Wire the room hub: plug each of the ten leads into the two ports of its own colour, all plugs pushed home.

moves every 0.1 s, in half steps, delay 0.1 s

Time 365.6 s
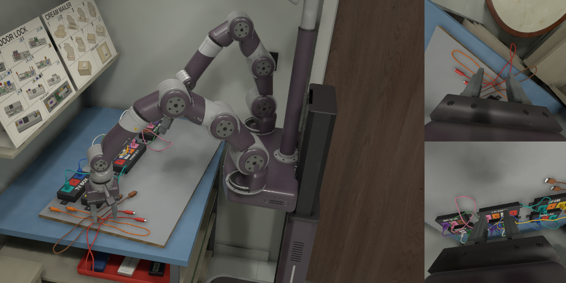C531 R466724648468594509471499404036e528617646 L425742534500600506403501476050e478639542

R572490588499500492500 L459522481493536502500
R571490586499500492500e550492521 L459530481493536502500
R571490586499500492500e550496516 L460536482493534502500
R572490588502500491500e542498512 L472542487496524502500
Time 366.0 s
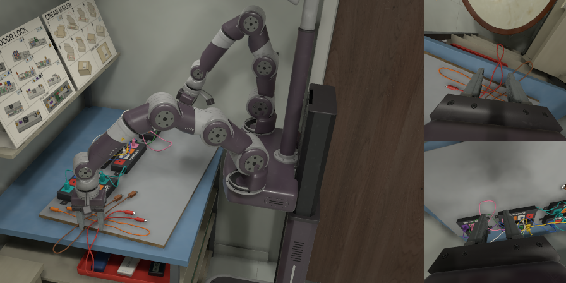C531 R481722666473596507472499404036e539613652 L415749530501600502400501503050e471649541

R566490583501500493500e529496509 L487542494499512502500
R543494552e513498506 L494526498499504502500
R519498521e503500503 L498508499
R505500507503500497500e499500502 L502500501499500502500
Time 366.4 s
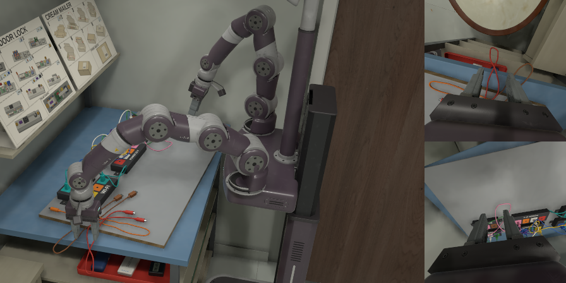C531 R491720680476597506472499404036e547613654 L412756528501600501401501512050e467658540

Re496500502
R502498501
hold
L503502500500500500496
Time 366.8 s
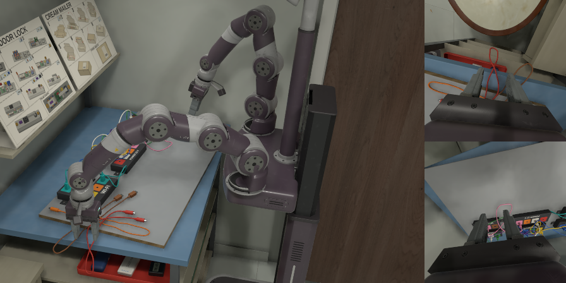C531 R491720680477597507472500404036e547613654 L412756529500600501401500512050e467658540

L501520498
L500540500
L502548501
L502548501499500502500
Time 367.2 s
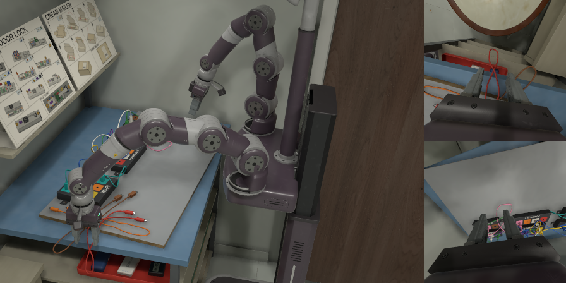C531 R491720680477597507472500404036e547613654 L412762528501600501401501512050e465661540

L502548501
L502546501
L502536501
L502524501
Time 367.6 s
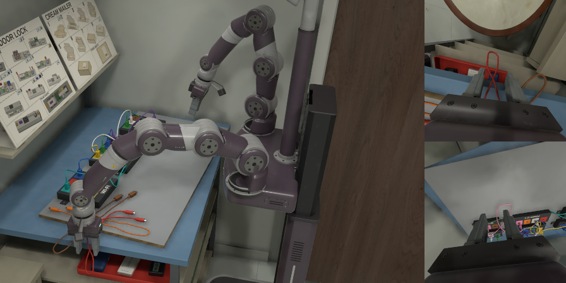C531 R491720680477597507472500404036e547613654 L412773529501600500401501512046e463669539

L500510500
hold
hold
L503498503499500502460
L503498503499500502460
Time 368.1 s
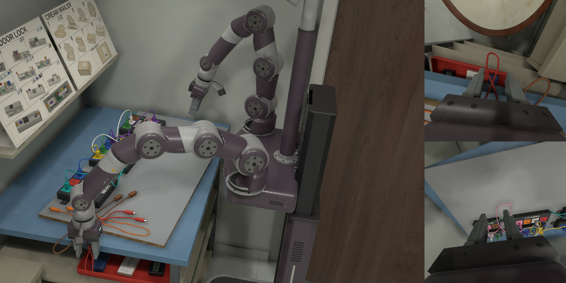C531 R491720680477597507472500404036e547613654 L412775529500600500401500512046e462672539

L503498500500500500466
hold
hold
hold
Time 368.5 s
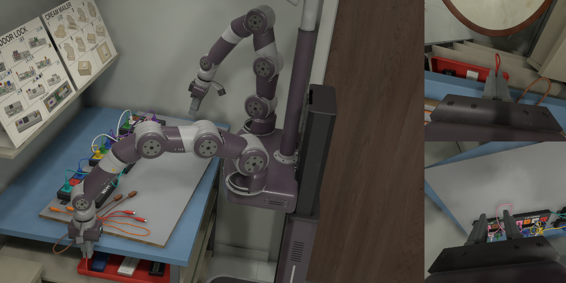C531 R491720680477597507472500404036e547613654 L412776529500600500401500512004e462671539

L502478501
L502456501500498500500
L509426502500494500500
L522406505500490500500
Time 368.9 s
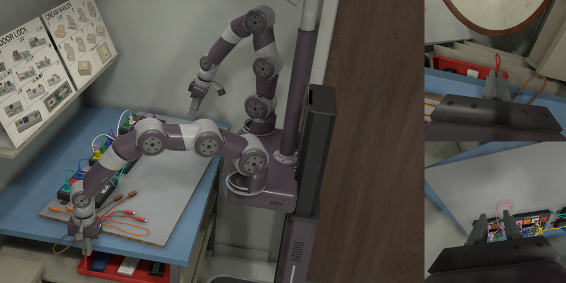C531 R491720680477597507472500404036e547613654 L412771529500600500401500512004e463668539

L540406508497480500500
L558418510496470499500
L566434512494466498500
L568450513495464496500
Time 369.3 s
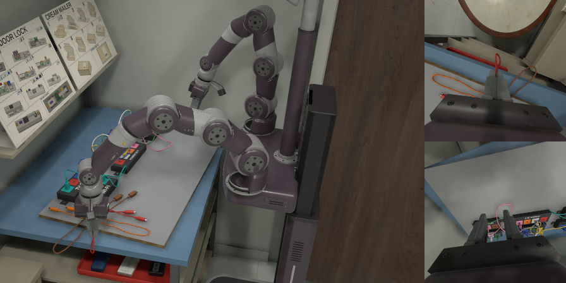C531 R491720680477597507472500404036e547613654 L420752530499600498400499497004e472649542

L568458513495462496500
L568462513495462496500
L566466514495462496500
L563472519495462496500
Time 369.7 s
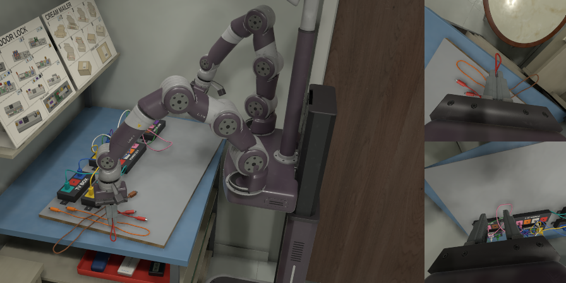C531 R491720680477597507472500404036e546613654 L434742533501600494405499469004e482636545

L559476524495462496500
L553482527495462496500
L548490530495462496500
L545494533497462497500
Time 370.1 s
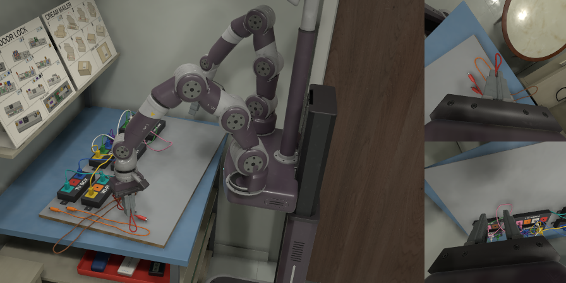C531 R491720680477597507472500404036e546613654 L446737538505599491418499443004e490629549

L544496535498462496500
L543498536497464495500
L540498537497464495500
L541498535498462496500
